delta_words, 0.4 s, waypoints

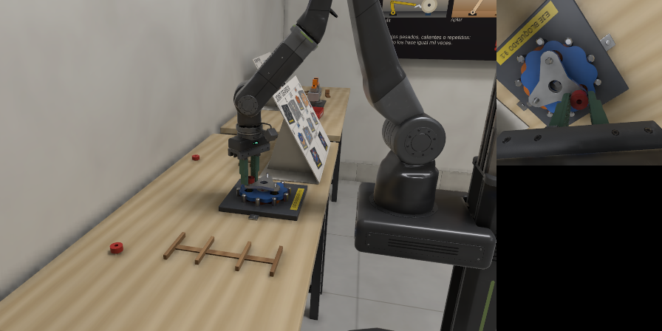R 1 423 1021, 0 100 0, -73 0 -69, 26. Base. Camera 494, 0 35 94, 100 0 0

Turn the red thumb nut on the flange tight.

R down 1 cw 53 close 10 B500500500
